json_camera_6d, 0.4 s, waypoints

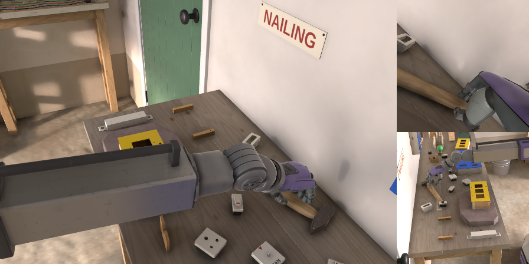R 210 145 731, 23 72 65, 84 -48 24, 23, tips 15 29 122, 21 67 123, 4 67 123, -13 65 120, -28 66 108. Base. Camera 601, 3 -79 -62
{"arm": {"position": [0.210, 0.145, 0.731], "rotation": [-0.491, -0.496, 0.716, 0.841, -0.484, 0.241], "gripper": 0.023, "thumb": [0.015, 0.029, 0.122], "index": [0.021, 0.067, 0.123], "middle": [0.004, 0.067, 0.123], "ring": [-0.013, 0.065, 0.120], "little": [-0.028, 0.066, 0.108]}, "base": [0.000, 0.000, 0.000]}

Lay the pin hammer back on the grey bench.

{"arm": {"position": [0.217, 0.131, 0.728], "rotation": [-0.662, -0.459, 0.592, 0.749, -0.436, 0.500], "gripper": 0.052, "thumb": [0.015, 0.014, 0.122], "index": [0.021, 0.082, 0.123], "middle": [0.004, 0.081, 0.123], "ring": [-0.013, 0.081, 0.120], "little": [-0.027, 0.083, 0.106]}, "base": [0.000, 0.000, 0.000]}
